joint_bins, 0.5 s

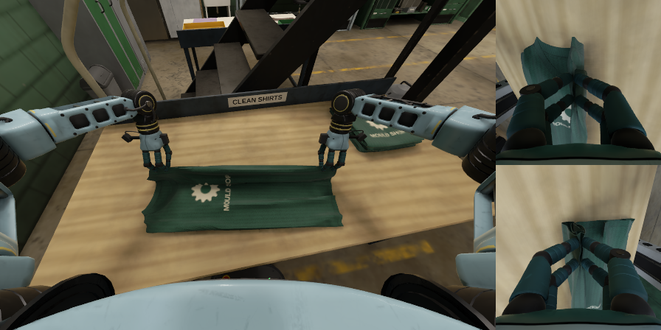R joints 95 46 -112 79 107 -91 -151, 470 -287 85, -35 0 -94, -94 -1 35, 1, tips 18 -5 131, 19 12 132, -19 12 132, -19 -6 131. L joints 95 49 -111 79 -73 91 28, 467 307 85, -35 -1 -94, 94 1 -35, 0, tips 18 0 129, 19 -16 130, -19 -14 129, -19 2 127. Torso joints 681. Base. Head 0 54. Camera 127 0 571, 58 0 -81, 0 -100 0

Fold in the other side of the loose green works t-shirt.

109 98 132 72 128 130 104 0 128 128 128 128 128 128 128 128 128 128 128 128 110 97 130 73 130 125 104 0 128 128 128 128 128 128 128 128 128 128 128 128 128 128 128 128 128 128
